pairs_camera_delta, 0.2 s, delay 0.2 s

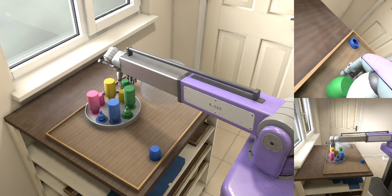R -115 -74 1455, -1 85 52, 51 -44 73, 54, tips 16 15 123, 21 85 123, 4 82 123, -12 83 119, -28 84 106. Base. Camera 856, -3 -79 -61

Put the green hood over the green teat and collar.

position x=+0 y=+0 z=+0 grip=-10 thumb thumb_x=-1 thumb_y=+3 thumb_z=+0 index index_x=+0 index_y=-6 index_z=-1 middle middle_x=+0 middle_y=-7 middle_z=+0 ring ring_x=+0 ring_y=-7 ring_z=+0 little little_x=+0 little_y=-4 little_z=+1 | base forward=+0 left=+0 turn_left=+0.0
